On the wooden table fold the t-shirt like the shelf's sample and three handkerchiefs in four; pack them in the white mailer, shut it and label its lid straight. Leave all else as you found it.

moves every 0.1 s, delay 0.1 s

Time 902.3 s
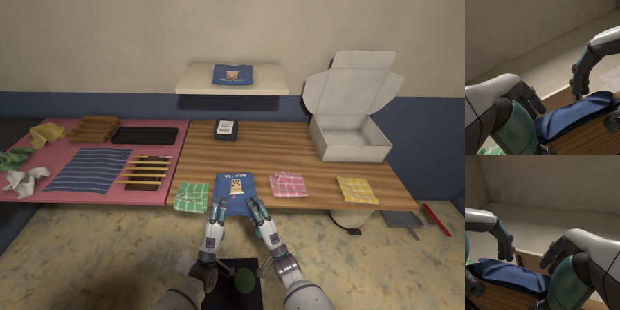C543 R520682367451505587498400504064t521516653i530600655m506600655e573662221 L493682367520505598499600495064t521484653i530400655m506400655e429662223 E500543

R500495493 L500494493
R500496493 L500495493
R500494494 L500493494
R500492495 L500493496
R500492496 L500493496
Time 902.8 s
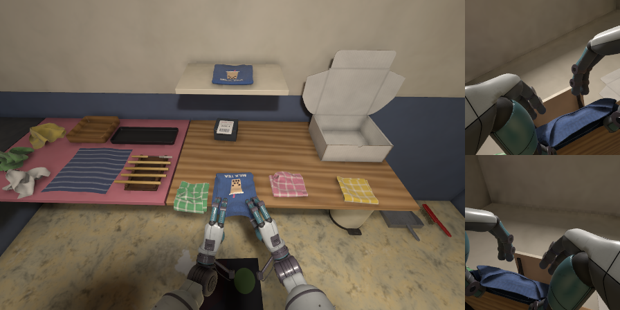C543 R520678364451505587498400505064t521516653i530600655m506600655e574662217 L493678364520505598499600495064t521484653i530400655m506400655e427661219 E500543

R500493497 L500493497
R500492497 L500492497
R500492498 L500491499
R500491500 L500491499
R500491501 L500491500
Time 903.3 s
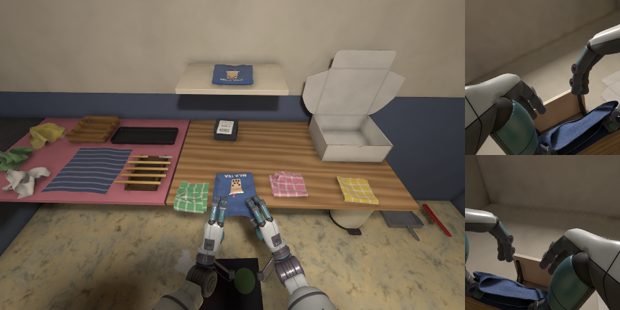C543 R520675363451505587498400505064t521516653i530600655m506600655e575661215 L493675363520505598499600495064t521484653i530400655m506400655e426661217 E500543

R500491500 L500492500
R500493500 L500493501
R500495500 L500494501
hold
hold
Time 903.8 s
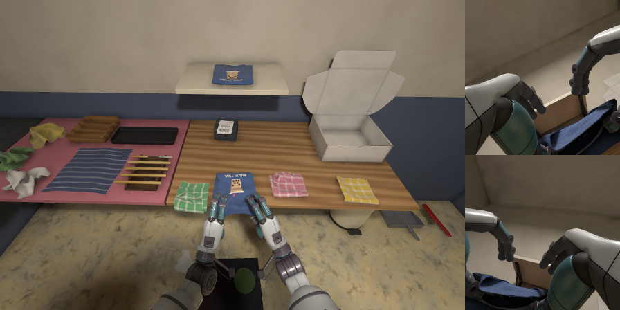C543 R520671363451505587498400505064t521516653i530600655m506600655e576661214 L493671363520505598499600495064t521484653i530400655m506400655e426661216 E500543

hold
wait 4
R500501499 L500501498
R499502497t500497500i500503500m500504500 L500503497t500504500i500496500m500496500
R499504495t500496500i500504500m500505500 L500505495501500500500
R499504493 L499505494
